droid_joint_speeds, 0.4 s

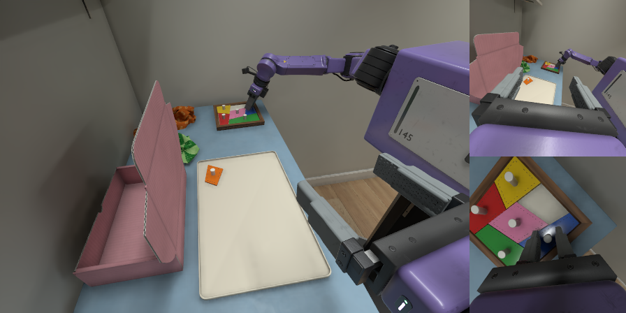R joints 115 129 67 111 39 85 3, 307 -662 36, 30 -27 -91, -67 -75 0, 32. L joints 144 68 39 117 32 -55 101, 447 107 335, 5 -100 -7, -100 -5 5, 94. Torso joints 680. Base. Camera 602 233 516, -17 -74 -65, -96 27 -6

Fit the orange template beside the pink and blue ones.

[-0.06, -0.03, 0.20, 0.04, 0.04, 0.18, -0.09, 0.60, 0.00, 0.00, 0.00, 0.00, 0.00, 0.00, 0.00, 0.00, 0.000, 0.000, 0.000, 0.000]
